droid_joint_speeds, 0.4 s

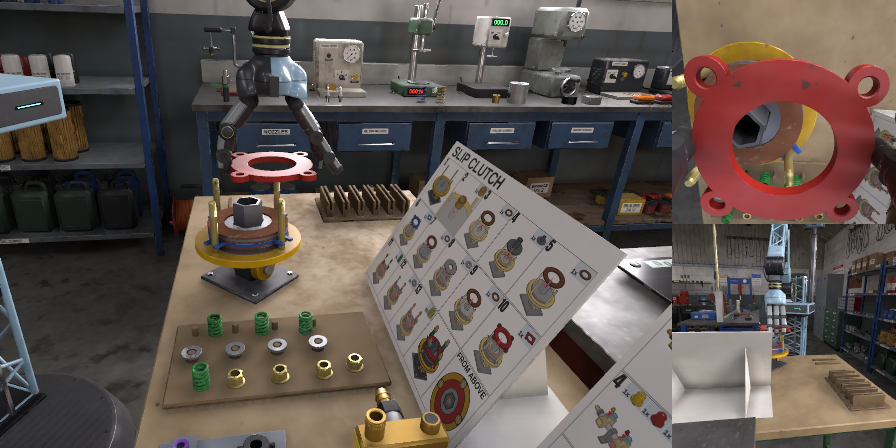R joints -15 32 0 108 0 41 -12, 669 163 1063, -1 0 -100, 89 45 -1, 134, tips 0 -81 177, 30 94 176, 0 77 180, -30 107 171. Torso joints 622. Base. Camera 991 -570 1308, -24 88 -41, 96 28 4

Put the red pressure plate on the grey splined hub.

[0.05, -0.05, 0.00, 0.16, 0.00, -0.11, -0.05, 0.22, 0.000, 0.000, 0.000, 0.000, 0.000, 0.000, 0.000, 0.000, 0.000, 0.000, 0.000, 0.000, 0.000, 0.000, 0.000, 0.000]
